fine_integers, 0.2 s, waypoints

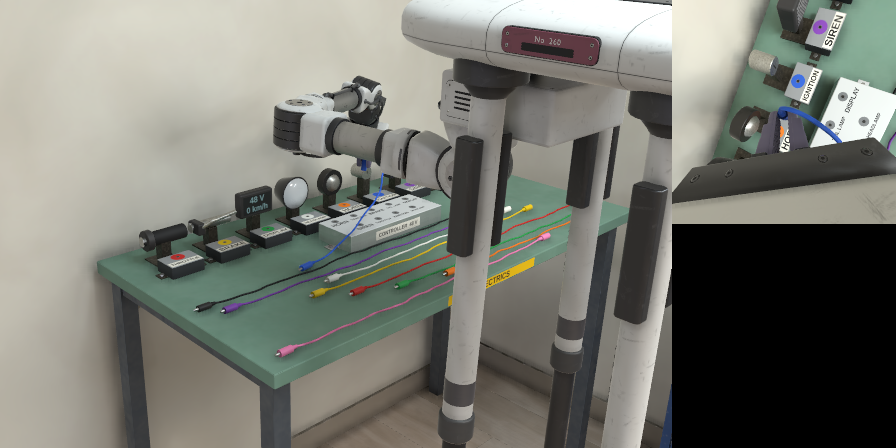R 821 -317 138, 34 -35 -87, -82 -57 -9, 12. Base. Camera -555 1044 732, 68 -63 -37, -67 -74 1
82121,-31708,13826,25517,-13748,7171,1242,0,0,0

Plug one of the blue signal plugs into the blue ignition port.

83100,-37597,12664,24862,-12511,7936,0,-1,-6,0
